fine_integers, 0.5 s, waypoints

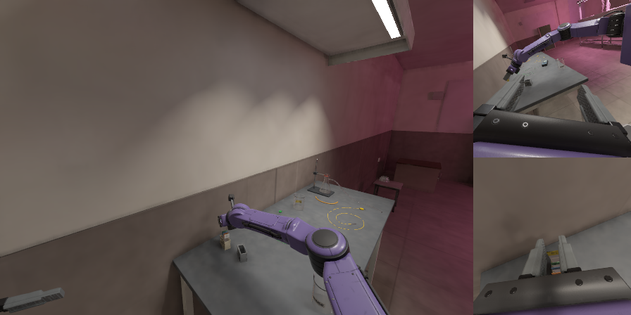R 764 -495 991, 81 -16 -56, -19 -98 0, 24. L 517 58 1124, -25 -97 -7, -86 26 -43, 94. Base. Camera 123 -59 1487, 76 -61 -23, -63 -78 0
76396,-49526,99085,26870,-2607,14167,2428,51704,5800,112409,7638,-16545,13118,9400,0,0,0

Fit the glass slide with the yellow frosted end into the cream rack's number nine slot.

76427,-49549,97653,26870,-2617,14178,2159,51683,5812,112427,7636,-16546,13120,9400,8,1,-1
